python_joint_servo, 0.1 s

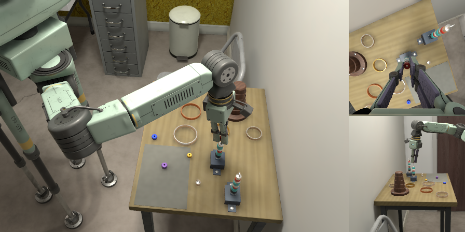R joints 36 113 -80 95 -75 92 57, 747 138 151, 17 1 -99, 9 -100 0, 15. Torso joints 572. Base. Camera 911 -391 875, -34 54 -77, 84 54 1
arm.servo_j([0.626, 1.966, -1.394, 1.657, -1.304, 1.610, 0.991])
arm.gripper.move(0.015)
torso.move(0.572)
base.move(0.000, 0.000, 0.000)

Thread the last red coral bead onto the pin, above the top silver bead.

arm.servo_j([0.630, 1.956, -1.404, 1.673, -1.314, 1.597, 0.999])
arm.gripper.move(0.011)
